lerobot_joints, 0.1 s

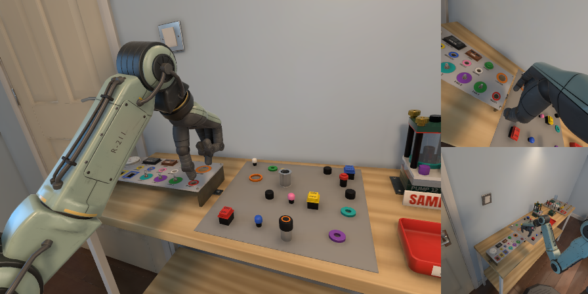R joints -4 3 132 12 -100 -13, 513 90 105, 0 1 -100, 92 39 0, 33, tips 20 20 148, 20 93 150, 8 52 90, -13 48 80. Torso joints 588. Camera 244 -344 333, 57 74 -35, 76 -64 -12
{"j1.pos": -3.9, "j2.pos": 3.3, "j3.pos": 132.4, "j4.pos": 11.9, "j5.pos": -99.9, "j6.pos": -13.1, "grip.pos": 29, "thumb_x.pos": 19.6, "thumb_y.pos": 19.9, "thumb_z.pos": 148.5, "index_x.pos": 19.6, "index_y.pos": 92.6, "index_z.pos": 150.2, "middle_x.pos": 8.1, "middle_y.pos": 52.3, "middle_z.pos": 89.5, "ring_x.pos": -13.3, "ring_y.pos": 48.3, "ring_z.pos": 79.6, "t1.pos": 587.7}

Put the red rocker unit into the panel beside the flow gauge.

{"j1.pos": 4.3, "j2.pos": 1.9, "j3.pos": 132.9, "j4.pos": 15.9, "j5.pos": -100.3, "j6.pos": -18.4, "grip.pos": 29, "thumb_x.pos": 19.2, "thumb_y.pos": 19.9, "thumb_z.pos": 148.5, "index_x.pos": 19.5, "index_y.pos": 92.5, "index_z.pos": 150.2, "middle_x.pos": 8.1, "middle_y.pos": 52.3, "middle_z.pos": 89.6, "ring_x.pos": -13.3, "ring_y.pos": 48.5, "ring_z.pos": 78.9, "t1.pos": 587.7}
